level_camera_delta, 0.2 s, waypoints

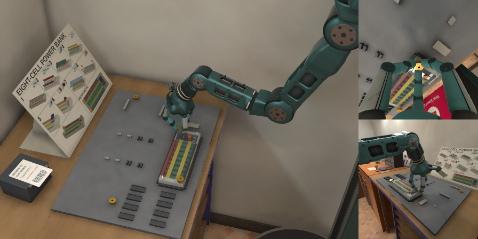R 1 1211 1249, 0 100 0, 98 0 -18, 14, tips 0 -15 151, 14 8 152, -13 8 151. Base. Camera 1267, 0 68 73, 100 0 0

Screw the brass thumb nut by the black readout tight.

R501499500500500500486t500512494i483490490m515491491 B500500500
